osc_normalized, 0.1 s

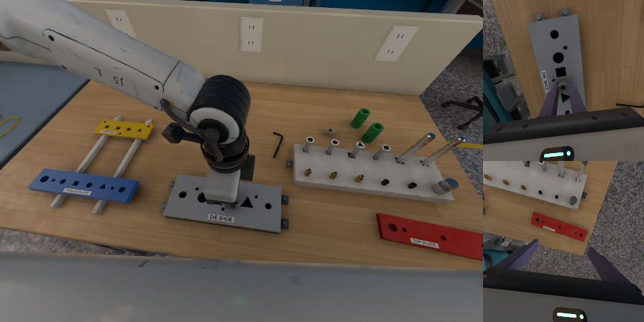R 220 -463 201, 0 0 -100, 0 -100 0, 128. L 309 32 43, 0 0 -100, 99 -11 0, 24. Camera 140 3 448, 56 2 -83, 4 -100 0

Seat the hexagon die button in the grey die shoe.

[0.000, 0.000, 0.000, 0.000, 0.000, 0.000, -1.00, 0.000, 0.000, 0.000, 0.000, 0.000, 0.000, 1.00]
